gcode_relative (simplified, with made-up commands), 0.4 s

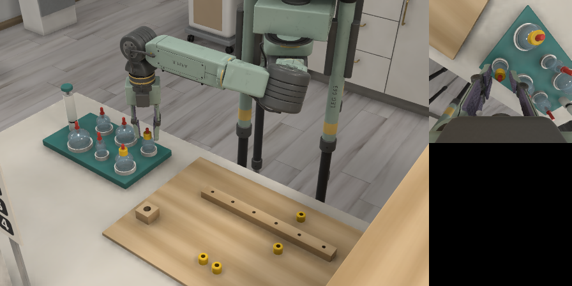R 511 -309 93, 0 0 -100, 34 -94 0, 35. Camera 1576 190 883, -78 -23 -58, -28 96 0

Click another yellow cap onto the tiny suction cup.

G91 G1 X15.8 Y11.9 Z39.6
